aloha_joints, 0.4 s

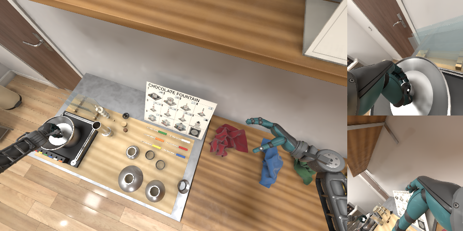R joints -38 37 27 116 117 -56 -4, 357 -309 424, -1 94 -34, 100 1 1, 96, tips 15 -12 123, 21 106 124, 4 106 125, -13 107 122. L joints 41 66 -93 55 33 -15 89, 446 682 135, 0 1 -100, -77 -64 0, 33, tips 15 -22 124, 23 -69 125, 6 -70 125, -10 -43 55. Torso joints 646. Base. Head 0 68. Camera 217 0 984, 37 0 -93, 0 -100 0
[0.717, 1.149, -1.626, 0.968, 0.571, -0.261, 1.557, 0.34, 0.015, -0.022, 0.124, 0.023, -0.069, 0.125, 0.006, -0.070, 0.125, -0.010, -0.043, 0.055, -0.672, 0.647, 0.477, 2.031, 2.046, -0.983, -0.072, 1.00, 0.015, -0.012, 0.123, 0.021, 0.106, 0.124, 0.004, 0.106, 0.125, -0.013, 0.107, 0.122, 0.646, 0.000, 0.000, 0.000, -0.002, 1.190]

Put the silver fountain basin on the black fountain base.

[0.707, 1.095, -1.634, 0.889, 0.592, -0.238, 1.541, 0.19, 0.017, -0.053, 0.113, 0.021, -0.053, 0.120, 0.006, -0.054, 0.119, -0.010, -0.042, 0.056, -0.671, 0.647, 0.476, 2.031, 2.046, -0.983, -0.072, 1.00, 0.015, -0.012, 0.123, 0.021, 0.106, 0.124, 0.004, 0.106, 0.125, -0.013, 0.107, 0.122, 0.646, 0.000, 0.000, 0.000, -0.005, 1.190]
